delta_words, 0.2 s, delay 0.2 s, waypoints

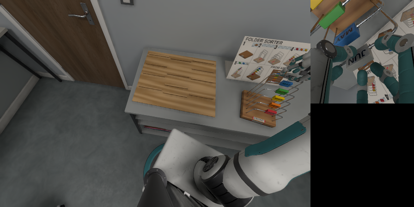R 692 511 408, 8 98 20, 34 -22 92, 31, tips 0 -27 146, 41 -13 147, 13 18 147, -13 18 147, -41 -13 147. Base. Camera 765, 0 90 43, 100 0 0

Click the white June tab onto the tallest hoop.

R up 8 near 1 cw 1 open 1t500500500i499500501m500500500r500500501l500500500 B500500500
